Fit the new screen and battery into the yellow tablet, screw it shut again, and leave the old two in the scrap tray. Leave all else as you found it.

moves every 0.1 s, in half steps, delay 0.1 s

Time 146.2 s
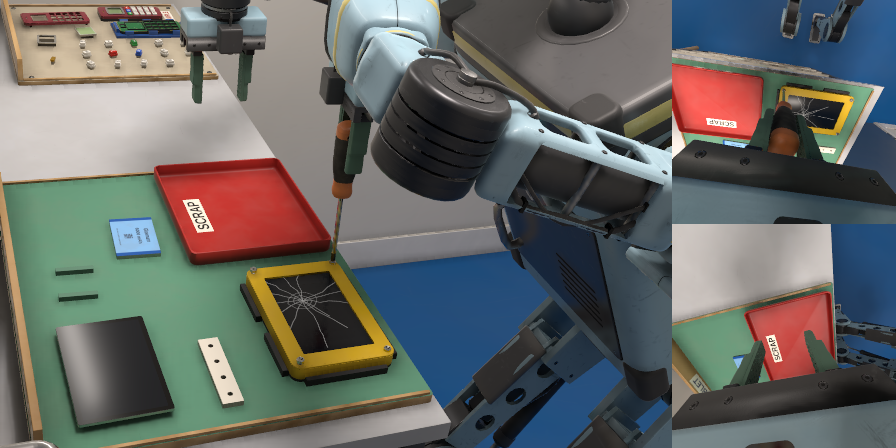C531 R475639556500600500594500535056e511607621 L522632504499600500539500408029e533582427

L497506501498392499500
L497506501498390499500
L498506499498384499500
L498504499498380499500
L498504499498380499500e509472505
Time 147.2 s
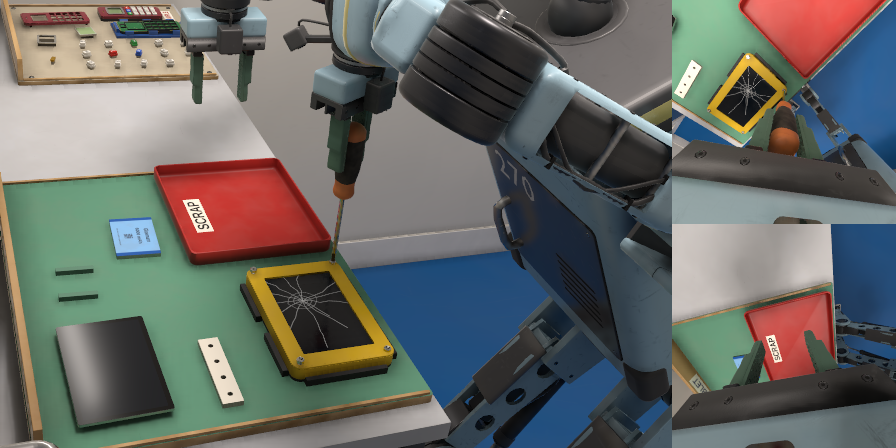C531 R475639556500600500594500535056e511607621 L521632504500600500562500578029e538569429

L499504497498380499500e518462512
L500504496498378499500
L502504496498378499500e522460514
L501504498498384499500
L501504498498392499500e525460521
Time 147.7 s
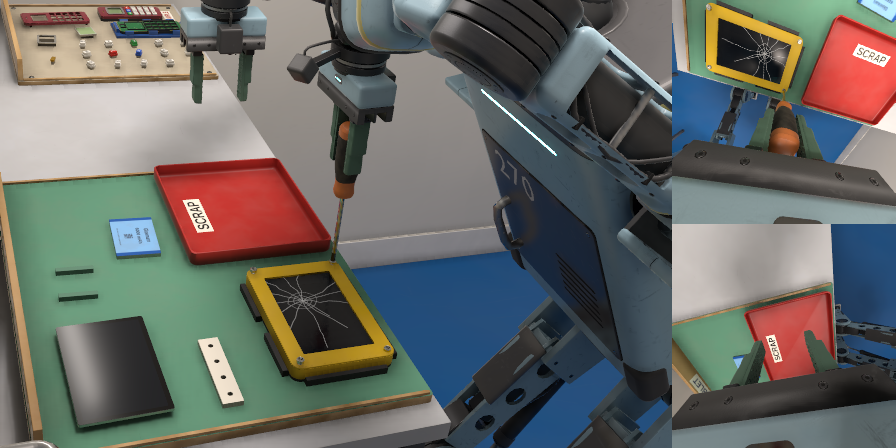C531 R475639556500600500594500535056e511607621 L521632503501600501447500585029e543559431

L501504498498410499500e517472514
L501504498500448500500
L500504500
hold
hold
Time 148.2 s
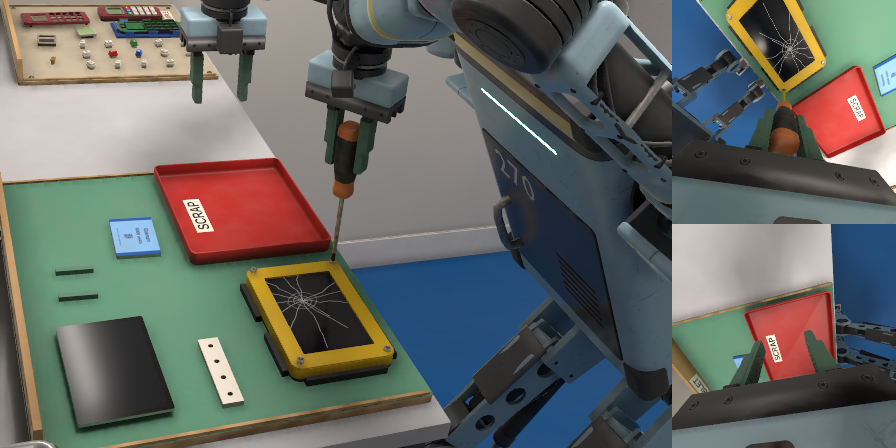C531 R475639556500600500594500535056e511607621 L521632503501600501412500547029e547553433

Le496506500
Le490516492
L500504500500500500500e484526487
Le481530485
L500498500
L500490500500502500500
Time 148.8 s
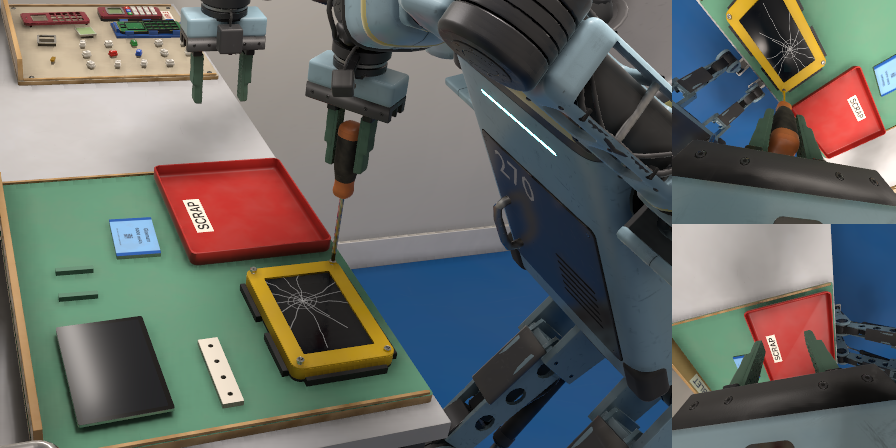C531 R475638556500600500594500535056e511607621 L521632503500600501412500547029e544557431

L500488500500540500500
L500492500500588500500
L497498501500614500500
L496500503502620501500e481540489
L499502502502620501500
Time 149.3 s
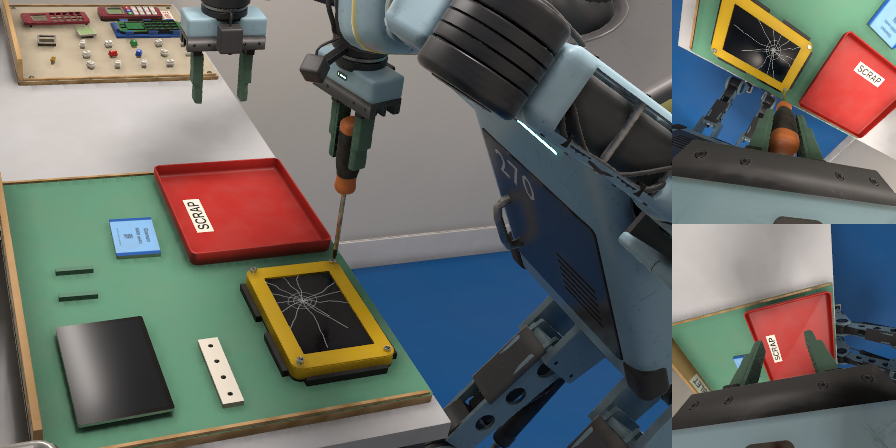C531 R475639556500600500594500535056e511607621 L521630503501600500449500586029e540564429

L501500503500618500500e484534500
L501500503500620500500
L501500503500620500500e487532500
L501500503502620501500
L503500504502620501500e490526501
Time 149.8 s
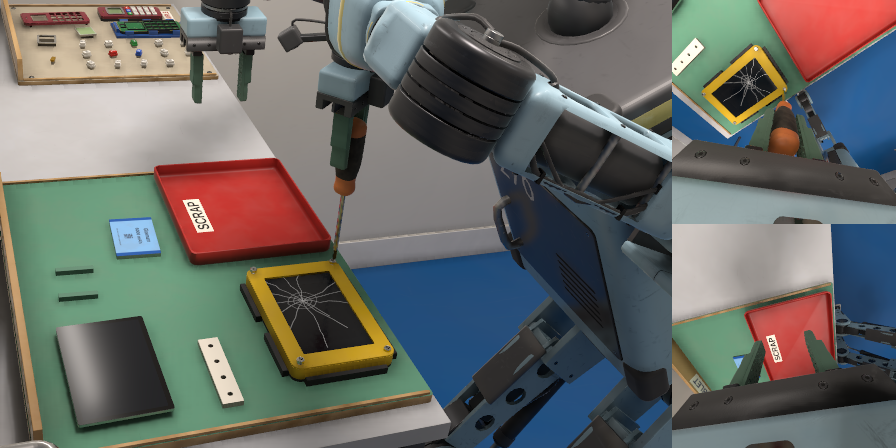C531 R475639556500600500594500535056e511607621 L521630504501600500555500584029e536574428

L504502502500614500500e496514500
L502500501499608502500e497508501
L502498501502610501500
L502500501500614500500e494520499
L503502499500618500500
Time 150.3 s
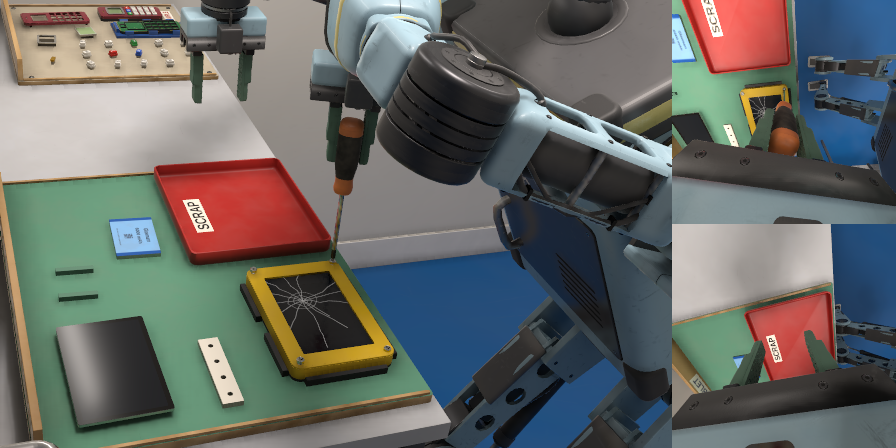C531 R475638556500600500594500535056e511607621 L521630504500600500600500493029e534579428

L502500501500620500500
L503500499500620500500e495524497
L503500499502620501500
L501500498502618501500e496516498
L500498500500620500500
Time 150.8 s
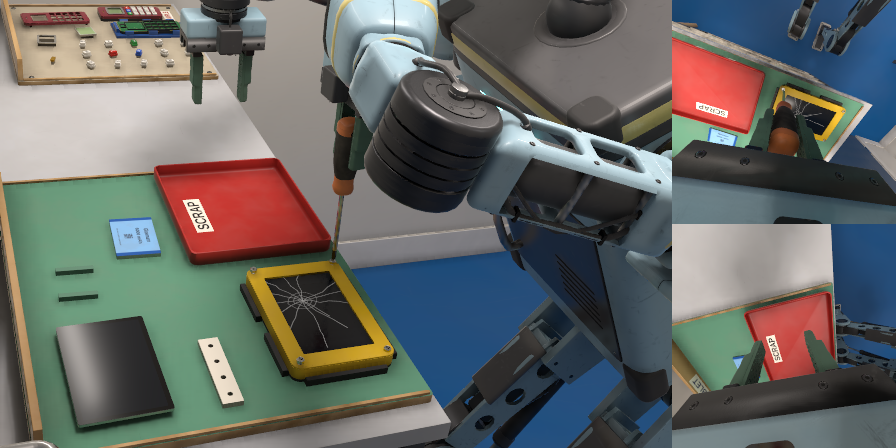C531 R475639556500600500594500535056e511608621 L522631504499600500538500407029e532586428

L500500500500618500500
L498502499500616500500
L499500497502594501500e498512499
L501500498500550500500
L501500498500514500500
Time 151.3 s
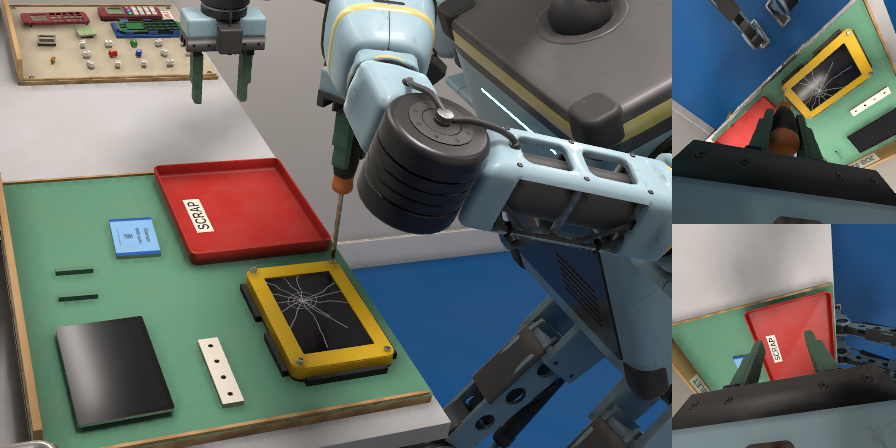C531 R475639556500600500594500535056e511607621 L522630504499600500439500421029e531591428

L500500500
hold
L500502500
L500510500
L500514500500478500500e503484495
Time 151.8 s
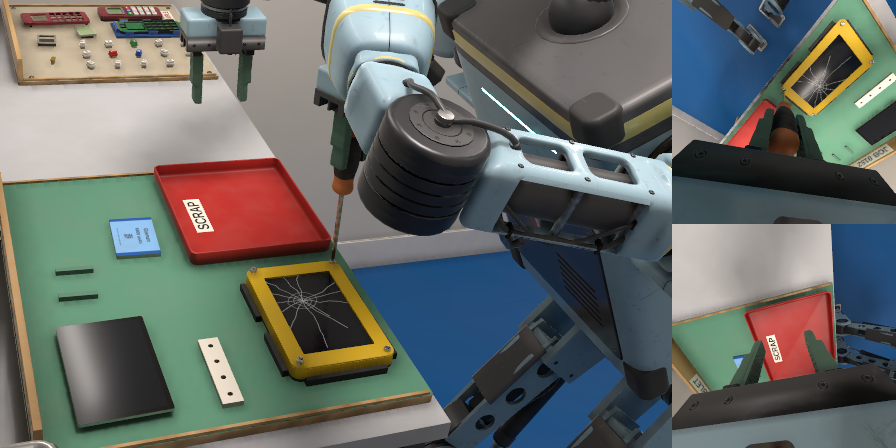C531 R475639556500600500594500535056e511607621 L522631504499600500434500424029e531591428

L499508502500432500500e508462493
L499508502500394500500e507466499
L499506502498382499500e505474503
L499506502498378499500
L499506502500378500500e505478503
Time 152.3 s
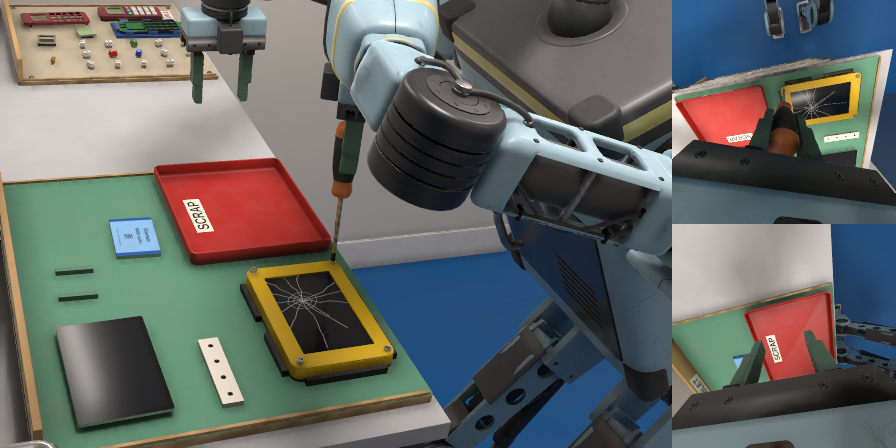C531 R475638556500600500594500535056e511607621 L522632504500600500506500400029e533584427

L499506502500382500500
L497506501498388499500
L497506501498390499500
L498506499498388499500
L498506499498380499500
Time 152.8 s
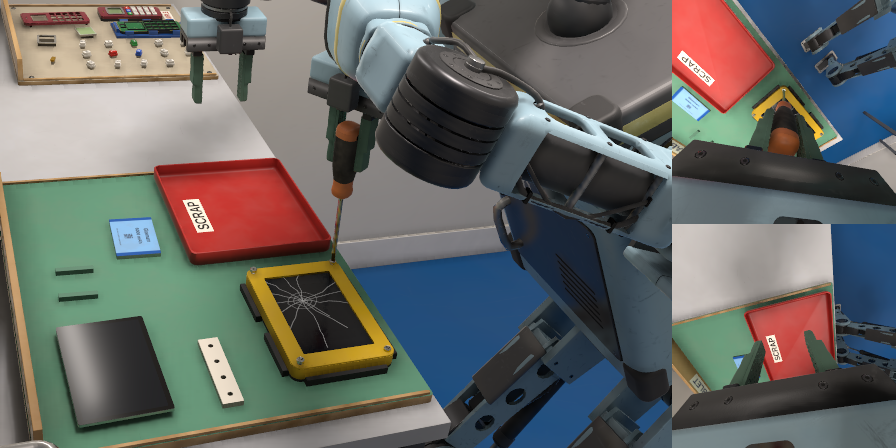C531 R475639556500600500594500535056e511607621 L521632504500600500590500457029e534579428

L496506498498380499500e509474500
L496506498498378499500
L499504497498378499500e511468504
L499504497498380499500
L499504497498378499500e515464506
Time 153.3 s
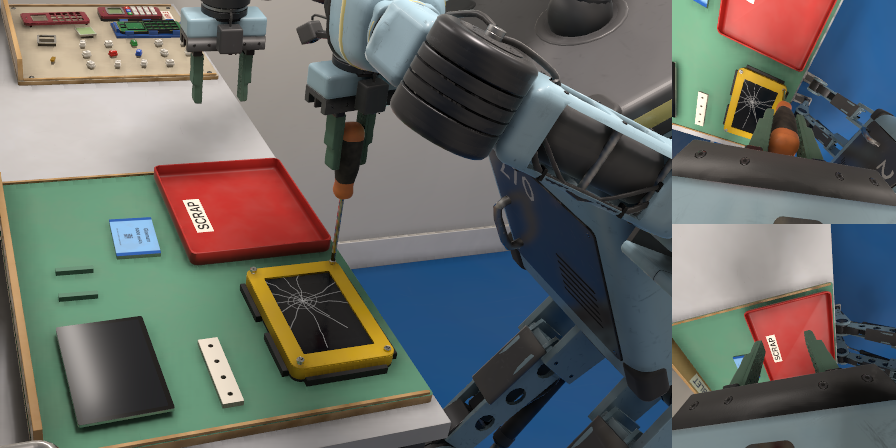C531 R475639556500600500594500535056e511607621 L521632504501600500585499553029e537572428

L499504497498378499500
L499504497498380499500
L500504496498378499500e519462511
L500504496498378499500
L501504498498380499500e523458517
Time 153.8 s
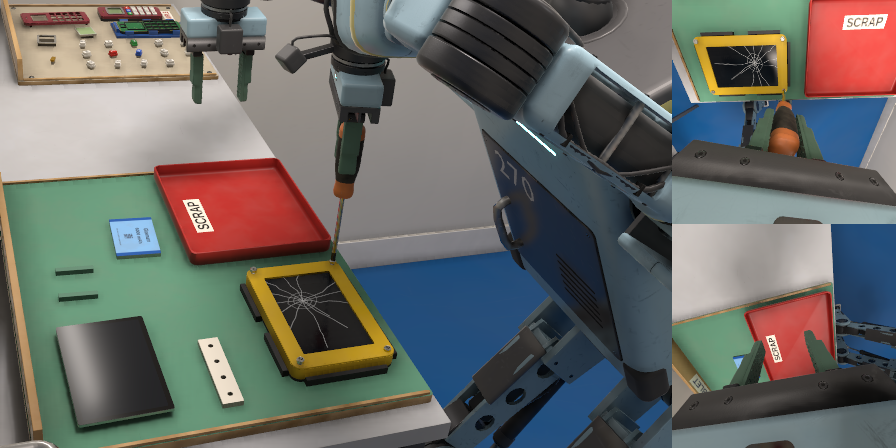C531 R475639556500600500594500535056e511607621 L520632503501600501489499599029e541563429

L501504498498380499500
L503504499498390499500e524460522
L501504498497434501500
L500504500497476501500
hold
